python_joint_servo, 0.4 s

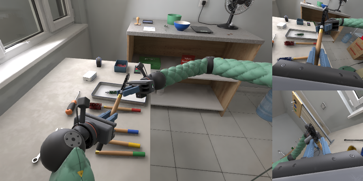R joints 58 56 -62 115 17 3 82, 803 -119 239, 54 83 17, 80 -44 -41, 24. L joints 69 33 -63 91 -54 61 -58, 821 -36 199, -17 -91 -37, -98 19 0, 16. Torso joints 505. Camera 680 308 577, 14 -79 -59, -98 -20 4
right.servo_j([1.012, 0.970, -1.081, 2.010, 0.298, 0.057, 1.432])
right.gripper.move(0.024)
left.servo_j([1.209, 0.580, -1.093, 1.588, -0.935, 1.061, -1.007])
left.gripper.move(0.016)
torso.move(0.505)

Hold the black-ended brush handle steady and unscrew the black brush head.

right.servo_j([1.045, 0.912, -1.015, 2.186, 0.403, -0.725, 1.816])
left.servo_j([1.208, 0.580, -1.093, 1.587, -0.935, 1.061, -1.007])
left.gripper.move(0.000)
